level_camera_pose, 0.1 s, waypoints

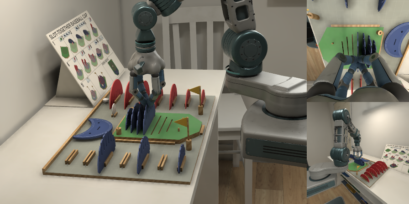R -43 557 1458, -1 100 5, -54 -5 84, 5, tips 0 -12 156, 12 0 156, 0 12 157, -12 0 157. Base. Camera 1426, -2 36 93, 100 5 0
R489639614499600505446495584005t500500500i500500500m500500500r500500500 B500500500

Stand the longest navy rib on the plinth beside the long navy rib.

R490639615498600502446497584000t500510494i484500491m500483490r517500490
